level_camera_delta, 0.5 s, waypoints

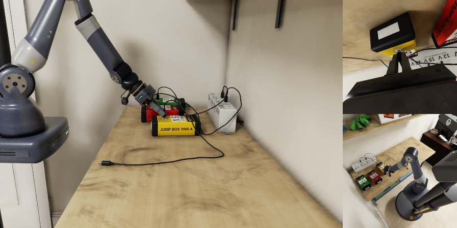R -31 298 1031, 72 69 -3, 3 1 100, 12. Base. Camera 1223, 1 28 96, 100 -2 0

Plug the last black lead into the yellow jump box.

R500515499500500501488 B500500500
